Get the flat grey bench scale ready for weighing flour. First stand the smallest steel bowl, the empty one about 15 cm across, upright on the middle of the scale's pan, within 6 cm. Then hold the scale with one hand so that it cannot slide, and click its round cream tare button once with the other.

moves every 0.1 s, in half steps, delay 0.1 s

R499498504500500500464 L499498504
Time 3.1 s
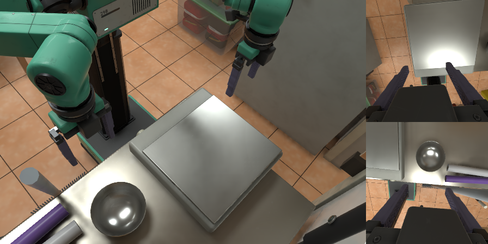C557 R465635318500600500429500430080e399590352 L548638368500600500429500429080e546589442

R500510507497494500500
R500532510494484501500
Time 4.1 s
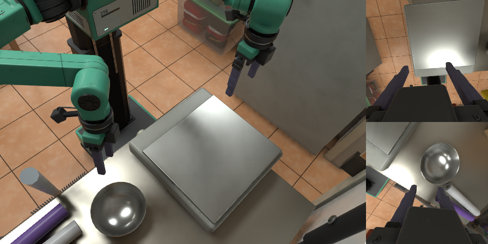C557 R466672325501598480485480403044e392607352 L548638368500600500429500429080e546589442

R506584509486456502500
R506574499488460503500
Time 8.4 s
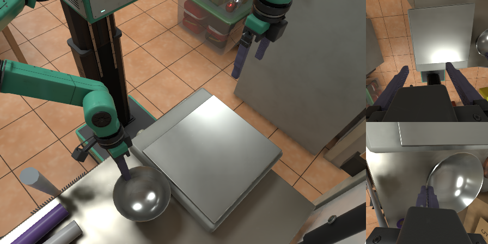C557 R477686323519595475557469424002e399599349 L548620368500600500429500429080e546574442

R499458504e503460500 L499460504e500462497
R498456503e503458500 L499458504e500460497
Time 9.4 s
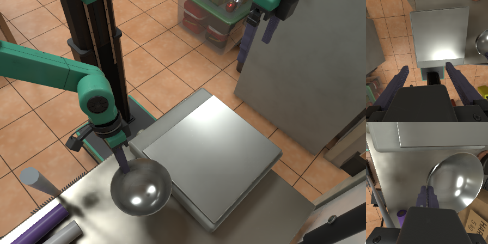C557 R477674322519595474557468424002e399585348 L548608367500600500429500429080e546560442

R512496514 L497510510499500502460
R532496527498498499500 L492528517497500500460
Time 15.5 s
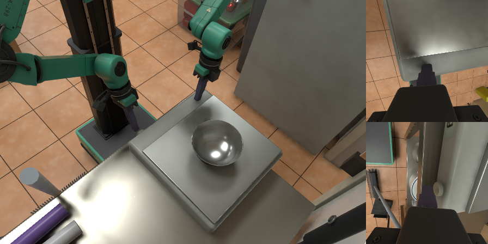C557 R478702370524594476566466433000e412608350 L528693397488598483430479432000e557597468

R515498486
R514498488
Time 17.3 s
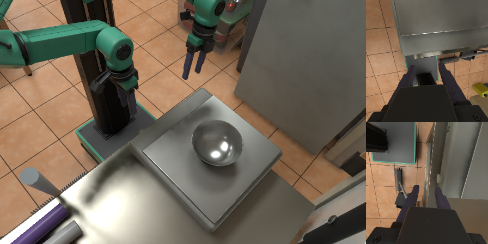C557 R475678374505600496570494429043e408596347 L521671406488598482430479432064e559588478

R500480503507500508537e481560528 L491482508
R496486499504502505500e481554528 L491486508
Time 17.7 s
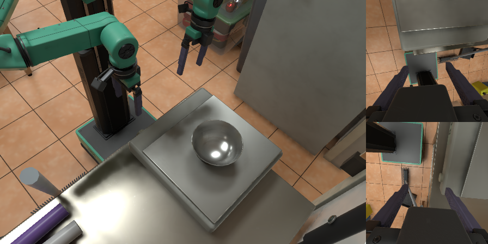C557 R474674375500600501570501429080e404605352 L519667407487598483430479432080e559586481

hold
hold
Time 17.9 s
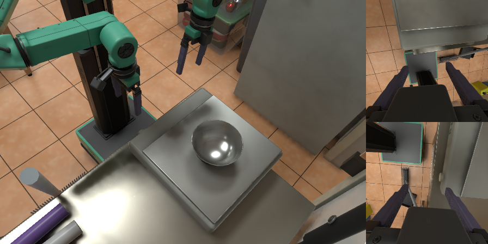C557 R474674375500600501570500429080e404606352 L519667407487598483430479432080e559586481

hold
hold
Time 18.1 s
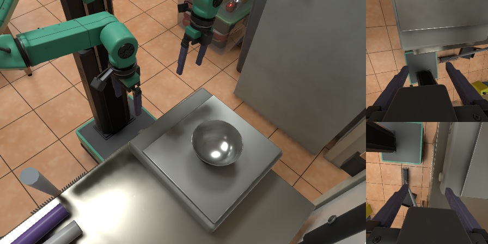C557 R474674374500600500570500428080e404606352 L519667407487598483430479432080e559586480

hold
hold
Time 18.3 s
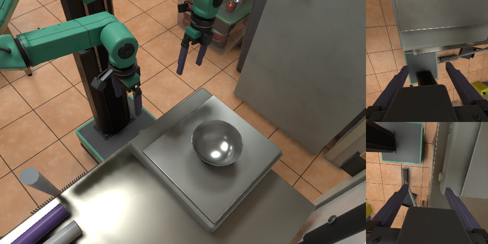C557 R474674374500600500570500428080e404606352 L519667407487598483430479432080e559586480

R499498502
hold
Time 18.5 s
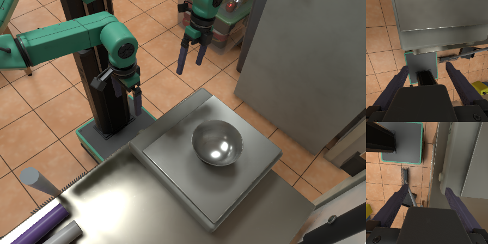C557 R474674374500600500570500428080e404606352 L519667407487598483430479432080e559586480

hold
hold
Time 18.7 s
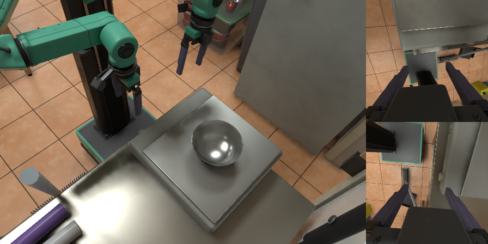C557 R474674374500600500570500428080e404606352 L519667407487598483430479432080e559586480

hold
hold
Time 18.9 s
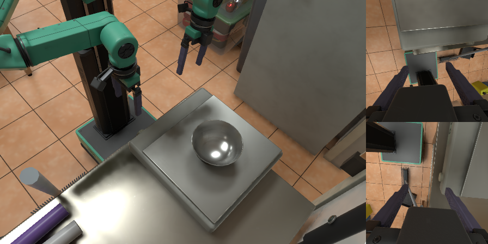C557 R474674374500600500570500428080e404606352 L519667407487598483430479432080e559586480

done
